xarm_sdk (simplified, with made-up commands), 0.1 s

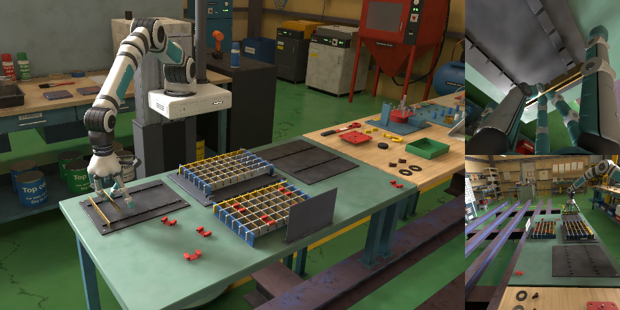R 484 -502 55, 0 0 -100, 0 -100 0, 3, tips 0 -7 147, 102 -34 138, 7 8 148, -6 8 147, -95 -31 142. Base. Camera 1586 -851 703, -73 55 -41, 59 81 3
arm.set_servo_cartesian([484.2, -502.2, 55.1, -179.8, 0.1, -0.2])
arm.set_gripper_position(14)
arm.move_thumb(0.0, -6.8, 146.6)
arm.move_index(102.4, -33.6, 138.1)
arm.move_middle(6.7, 8.3, 147.7)
arm.move_ring(-6.2, 8.2, 147.3)
arm.move_little(-95.4, -30.8, 141.9)
base.move(0.0, 0.0, 0.0)

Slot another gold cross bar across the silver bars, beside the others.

arm.set_servo_cartesian([484.7, -470.6, 72.8, -179.9, 0.1, -0.2])
arm.set_gripper_position(0)
arm.move_thumb(0.0, -0.9, 143.6)
arm.move_index(103.4, -34.0, 137.6)
arm.move_middle(3.4, 3.9, 144.8)
arm.move_ring(-2.6, 2.8, 143.8)
arm.move_little(-95.1, -30.6, 142.1)
